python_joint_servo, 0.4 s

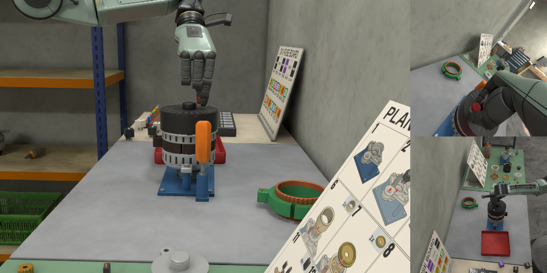R joints 5 31 69 -37 -107 97, 639 -170 195, 1 0 -100, -35 -94 0, 13, tips 19 34 149, 20 79 150, 8 52 90, -13 48 80. Torso joints 817. Base. Camera 237 -950 323, 45 86 -25, 89 -46 2
arm.servo_j([0.082, 0.541, 1.201, -0.652, -1.867, 1.689])
arm.gripper.move(0.013)
arm.move_thumb(0.019, 0.034, 0.149)
arm.move_index(0.020, 0.079, 0.150)
arm.move_middle(0.008, 0.052, 0.090)
arm.move_ring(-0.013, 0.048, 0.080)
torso.move(0.817)
base.move(0.000, 0.000, 0.000)

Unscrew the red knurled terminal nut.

arm.servo_j([0.081, 0.530, 1.224, -0.659, -1.859, 1.652])
arm.gripper.move(0.000)
arm.move_thumb(0.020, 0.046, 0.146)
arm.move_index(0.022, 0.067, 0.147)
arm.move_middle(0.008, 0.052, 0.086)
arm.move_ring(-0.013, 0.048, 0.077)
